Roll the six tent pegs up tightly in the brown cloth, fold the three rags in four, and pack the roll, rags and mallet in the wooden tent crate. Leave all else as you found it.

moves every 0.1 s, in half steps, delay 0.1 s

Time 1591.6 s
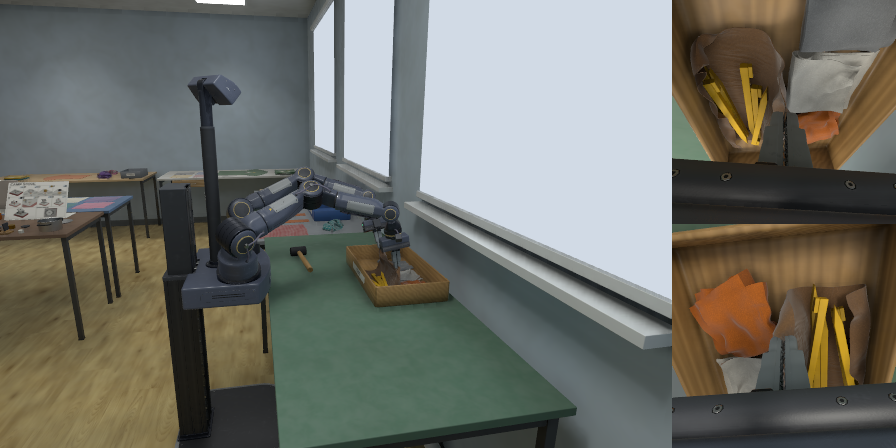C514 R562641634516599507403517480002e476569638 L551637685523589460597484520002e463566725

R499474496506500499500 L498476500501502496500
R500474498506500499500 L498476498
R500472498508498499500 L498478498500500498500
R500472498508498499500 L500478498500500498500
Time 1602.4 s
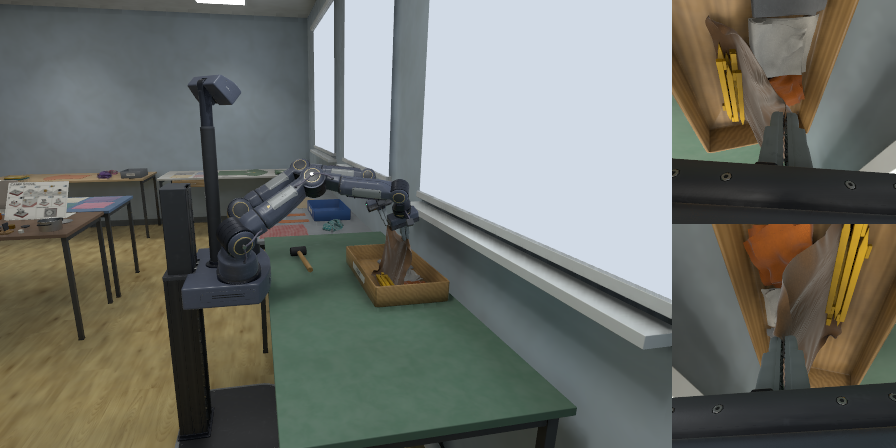C514 R569612635520587545407531481002e479554619 L558611687536585463593469520002e459556722

R496484497 L498484500502500498500
R496484499503500496500 L498484498502500498500
R498484500 L496484497501500496500
R498484500500500498500 L496484499
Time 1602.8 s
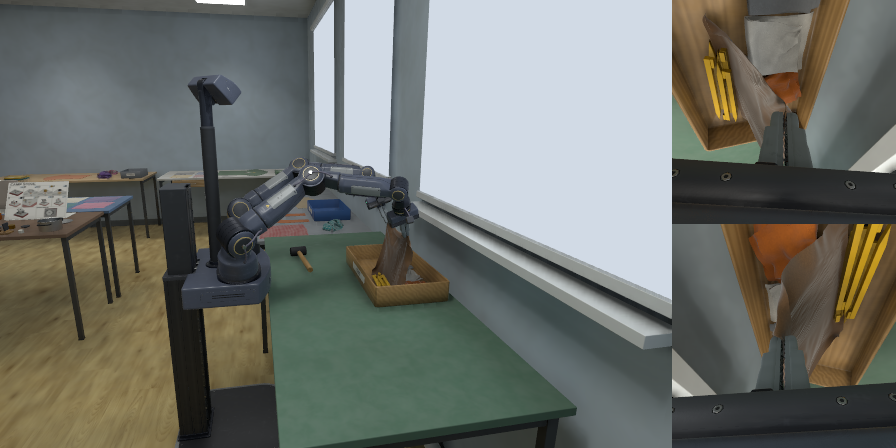C514 R569609635522586546408533481002e479552619 L558609687538585464592467519002e458555722

R496484499500500498500 L496484501500500498500
R496484499501500496500 L496484499500500498500
R496484497 L496484497501500496500
R496486497500500498500 L496484497
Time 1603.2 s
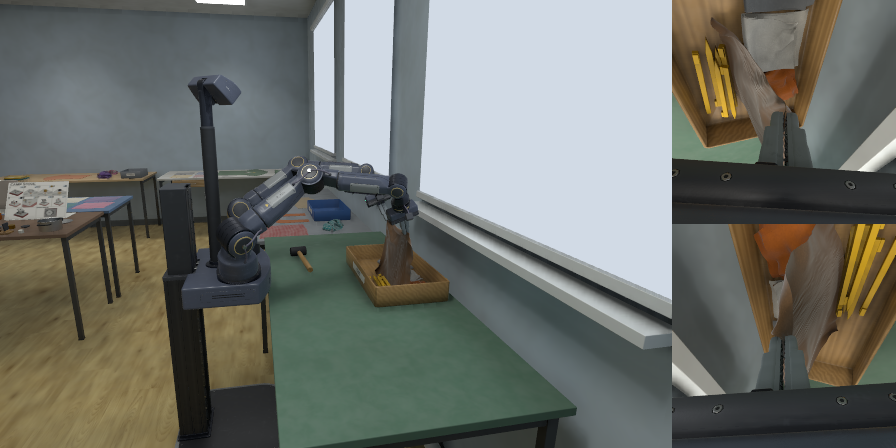C514 R569606635523585546408535481002e477551619 L558605687540584464592465519002e457553722

R496486499500500498500 L496484499500500498500
R496484499501500496500 L496484499500500498500
R494484499 L494486499500500498500
R494484499501500496500 L494486497501500496500
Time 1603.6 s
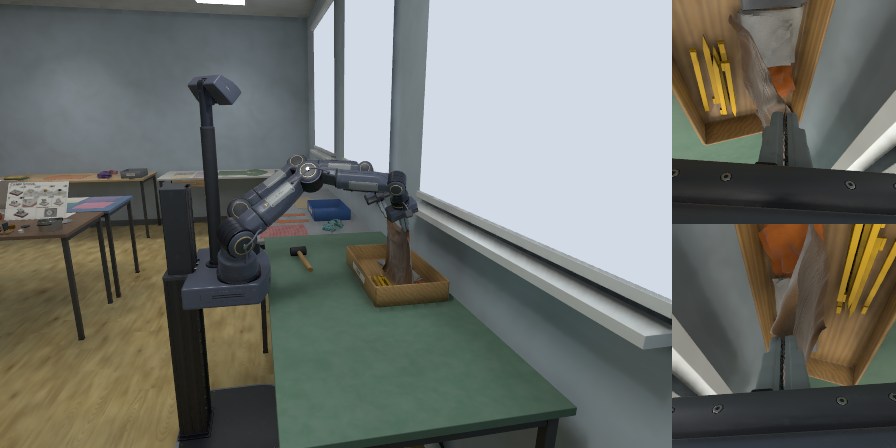C514 R569603635525585547409537481002e476549619 L558602687541584464591463519002e456552722

R496484497 L496484499
R496484497500500498500 L498482500
R496486497500500498500 L496484497500500498500
R496486499e499502504 L496484497501500496500
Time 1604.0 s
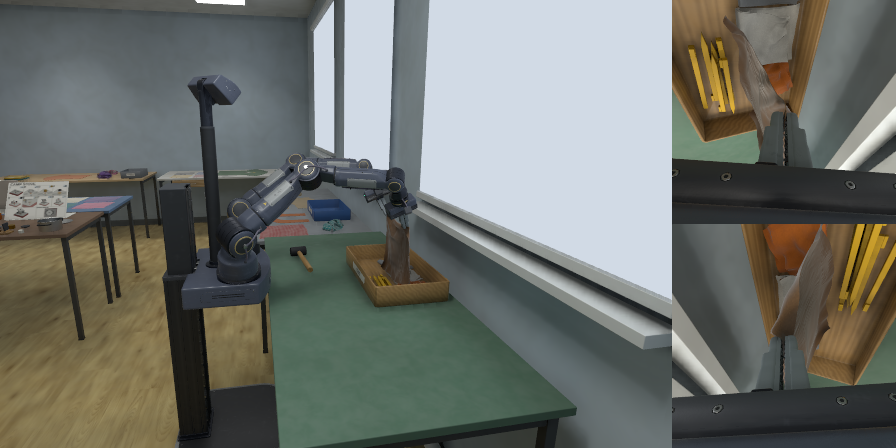C514 R568600635526584547410539481002e475547619 L557599687543583464590462519002e455550722

R496484499501500496500e499502504 L496484499501500496500e497502506
R496484499 L496484499
R496484499503500496500 L496486499502500498500
R496482499 L496484497501500496500
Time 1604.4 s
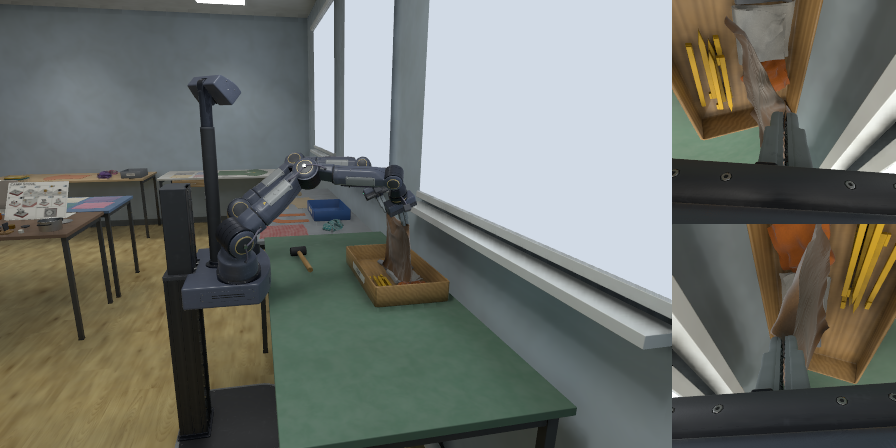C514 R568597634528584547410540481002e474546619 L557596687544582465590460519002e454549723

R494484499500500498500 L494484499501500496500
R494484499500500498500 L494484499
R496484499501500496500 L496484499500500498500
R496486497 L496486497500500498500
